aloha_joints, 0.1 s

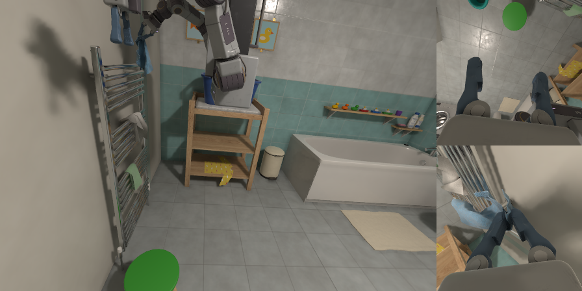R joints 164 28 48 89 67 -26 59, 464 -236 1373, 68 -5 -73, 73 -5 68, 2. L joints 161 8 -41 72 -77 -84 36, 353 369 1323, 0 0 -100, 0 -100 0, 72. Torso joints 579. Base. Camera 159 932 1303, -14 -90 -41, -99 10 12
[2.816, 0.139, -0.714, 1.260, -1.349, -1.459, 0.629, 1.00, 2.854, 0.486, 0.842, 1.556, 1.171, -0.448, 1.031, 0.03, 0.579, 0.000, 0.000, 0.000]

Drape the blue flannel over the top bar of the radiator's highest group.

[2.816, 0.140, -0.713, 1.259, -1.348, -1.459, 0.629, 1.00, 2.733, 0.435, 0.859, 1.559, 1.131, -0.462, 1.089, 0.00, 0.579, 0.000, 0.000, 0.000]
